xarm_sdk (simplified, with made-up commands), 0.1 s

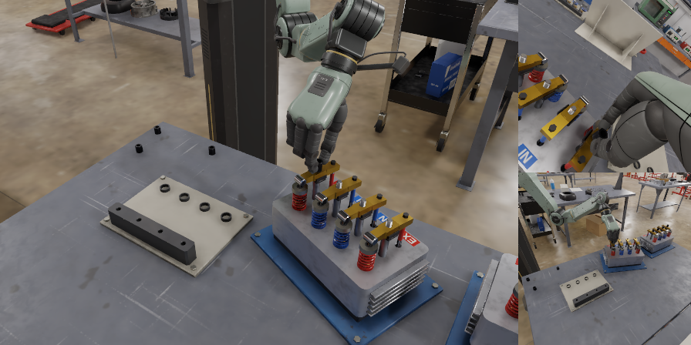R 655 -250 198, 2 -2 -100, 33 -94 3, 6, tips 20 38 149, 21 73 150, 8 54 85, -14 50 75. Base. Camera 1205 -687 703, -69 39 -61, 50 87 -1
arm.set_servo_cartesian([655.4, -250.3, 198.3, 178.3, -0.8, 19.2])
arm.set_gripper_position(48)
arm.move_thumb(20.2, 37.8, 148.8)
arm.move_index(21.0, 72.8, 150.5)
arm.move_middle(8.0, 54.0, 84.6)
arm.move_ring(-14.2, 50.2, 74.7)
base.move(0.0, 0.0, 0.0)

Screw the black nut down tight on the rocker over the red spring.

arm.set_servo_cartesian([655.4, -250.2, 198.1, 178.3, -0.8, 19.2])
arm.set_gripper_position(80)
arm.move_thumb(14.2, 35.8, 147.8)
arm.move_index(26.0, 74.8, 149.5)
arm.move_middle(8.0, 53.9, 84.6)
arm.move_ring(-14.2, 50.2, 74.0)
